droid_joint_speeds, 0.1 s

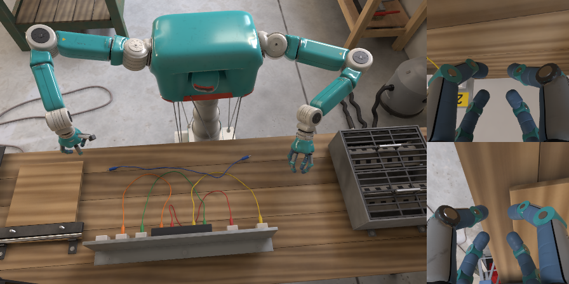R joints 87 113 -102 116 -86 72 -106, 311 -552 941, -2 -11 -99, 57 -82 8, 33, tips 0 -23 123, 23 0 123, 0 24 123, -23 0 123. L joints 55 83 -59 126 -127 54 -169, 495 314 955, 64 -15 -76, -37 80 -47, 32, tips 0 23 123, 23 0 123, 0 -23 123, -23 0 123. Torso joints 429. Base. Camera 925 -73 2015, -48 6 -88, 10 99 1

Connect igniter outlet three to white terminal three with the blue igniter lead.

[0.01, 0.03, 0.02, 0.06, -0.01, 0.02, 0.03, 0.73, 0.000, 0.000, 0.000, 0.000, 0.000, 0.000, 0.000, 0.000, 0.000, 0.000, 0.000, 0.000, -0.04, 0.09, 0.02, 0.07, -0.01, -0.05, 0.02, 0.74, 0.000, 0.000, 0.000, 0.000, 0.000, 0.000, 0.000, 0.000, 0.000, 0.000, 0.000, 0.000, 0.000, 0.032, -0.001, 0.02]
